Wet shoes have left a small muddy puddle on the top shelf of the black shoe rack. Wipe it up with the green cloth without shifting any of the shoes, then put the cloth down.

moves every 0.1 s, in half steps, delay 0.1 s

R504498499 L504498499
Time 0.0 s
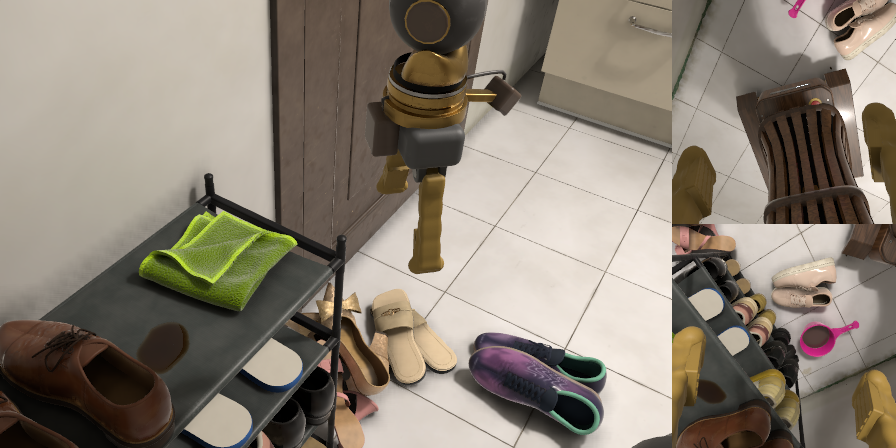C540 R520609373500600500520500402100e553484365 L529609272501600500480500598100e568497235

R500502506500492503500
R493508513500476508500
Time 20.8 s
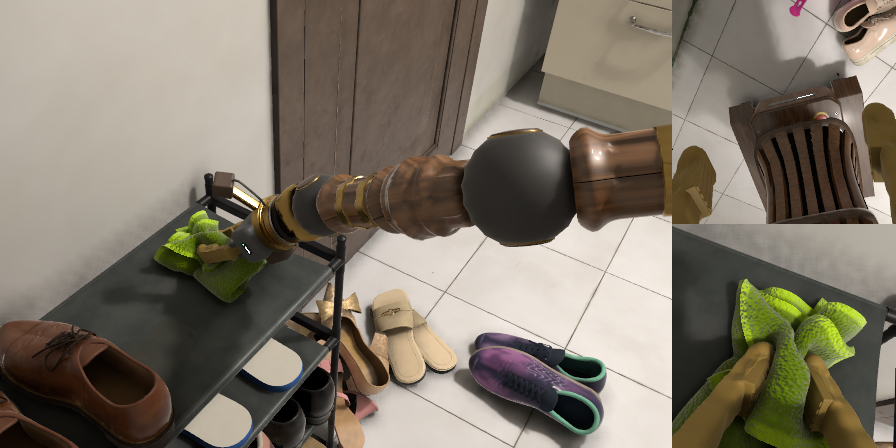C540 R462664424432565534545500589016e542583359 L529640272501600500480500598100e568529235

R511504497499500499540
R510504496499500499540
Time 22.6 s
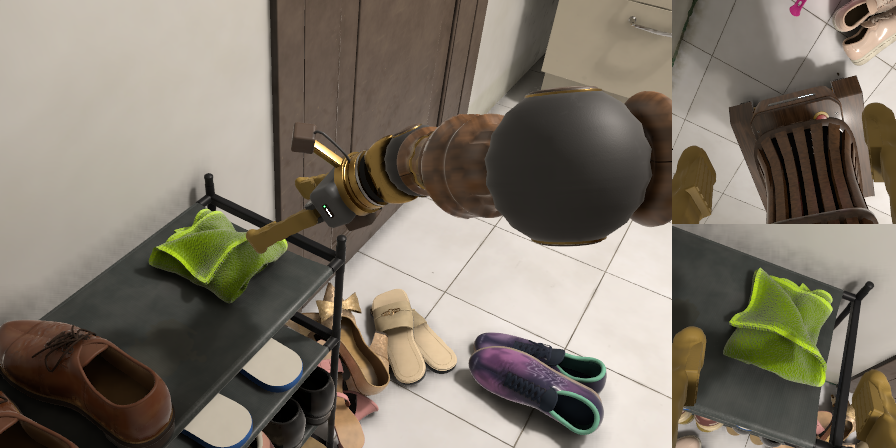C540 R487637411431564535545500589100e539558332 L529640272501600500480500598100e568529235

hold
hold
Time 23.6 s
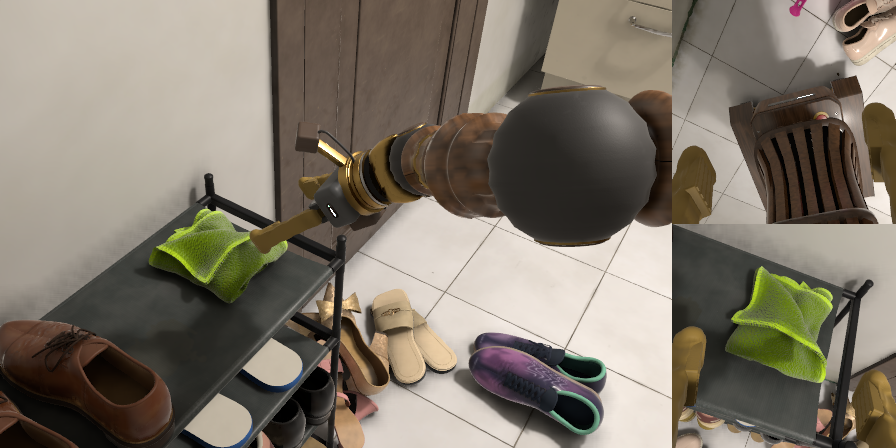C540 R487637411432564535545500589100e539558332 L529640272501600500480500598100e568528235

hold
hold
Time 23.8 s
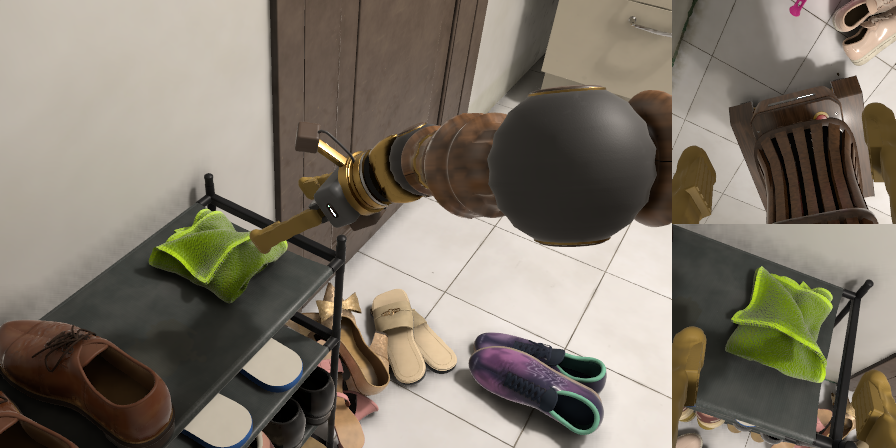C540 R487637411432564535545500589100e539558332 L529640272501600500480500598100e568528235

hold
hold
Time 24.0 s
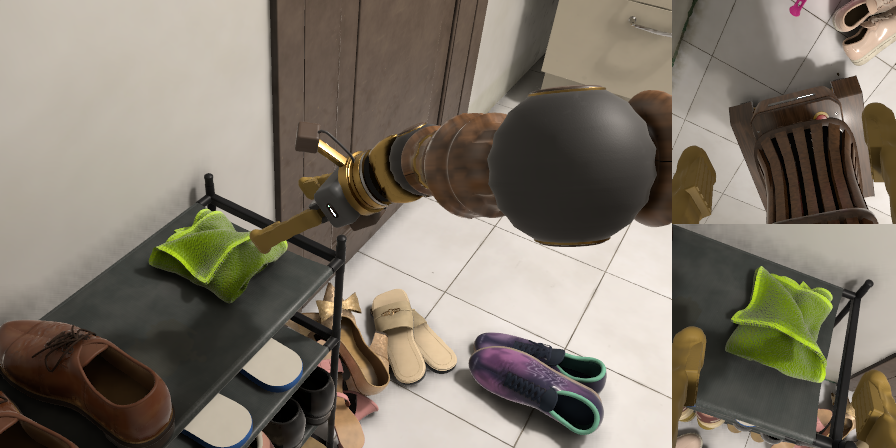C540 R487637411432564535545500589100e539558332 L529640272501600500480500598100e568528235

done
